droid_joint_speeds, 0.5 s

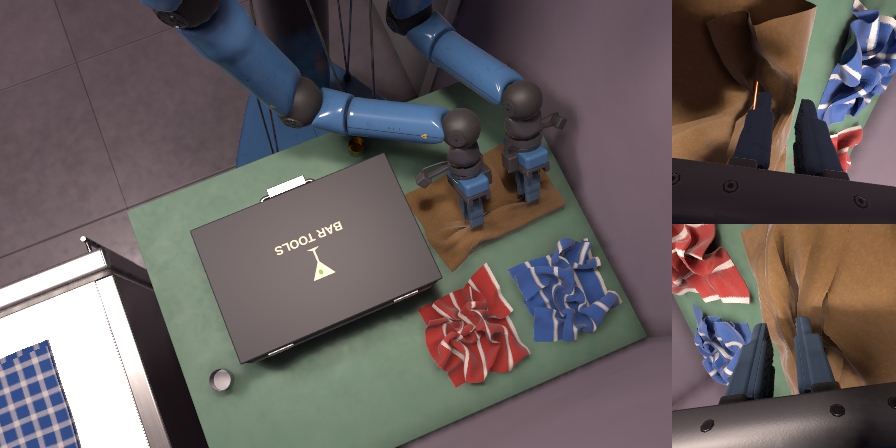R joints -55 20 86 -30 -82 -38, 492 174 61, 62 1 -78, -78 -1 -62, 22. L joints 18 -11 122 11 -74 -107, 486 305 61, 63 1 -77, 77 1 63, 22. Torso joints 632. Base. Camera 674 -210 1339, -21 8 -97, 37 93 0

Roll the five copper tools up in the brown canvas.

[0.00, 0.05, 0.19, 0.36, -0.54, -0.11, 0.66, 0.07, -0.03, 0.28, -0.08, -0.59, -0.01, 0.66, 0.000, 0.000, 0.000, 0.000]
